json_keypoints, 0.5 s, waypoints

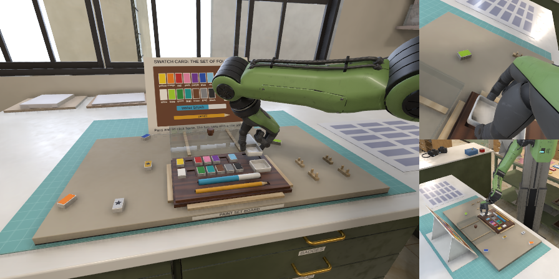R 348 -464 71, 20 -12 -97, -75 -66 -7, 25, tips 14 19 124, 15 73 125, 7 45 63, -10 43 56. Camera 210 36 337, 43 -79 -44, -87 -49 1
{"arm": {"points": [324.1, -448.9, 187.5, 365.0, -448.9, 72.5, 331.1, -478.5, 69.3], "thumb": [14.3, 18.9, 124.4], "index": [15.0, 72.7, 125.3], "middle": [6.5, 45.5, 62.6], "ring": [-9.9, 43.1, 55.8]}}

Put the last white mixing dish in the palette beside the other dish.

{"arm": {"points": [322.8, -451.3, 171.3, 358.8, -455.1, 55.9, 336.4, -474.5, 53.4], "thumb": [15.1, 32.7, 122.2], "index": [16.9, 59.8, 123.2], "middle": [6.6, 45.5, 62.5], "ring": [-9.9, 43.2, 55.8]}}
